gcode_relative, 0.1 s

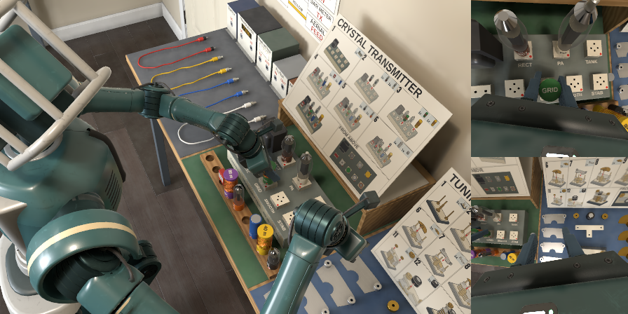R 518 -329 271, 54 14 -83, 26 -97 0, 48. L 535 -8 107, 49 -13 -86, -26 -97 0, 31. Base. Camera 118 -671 1080, 27 59 -76, 91 -42 0

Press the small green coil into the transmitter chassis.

T2 G91 G1 X-0.3 Y0.2 Z5.9 A0.0 B0.0 C0.0 S0.0
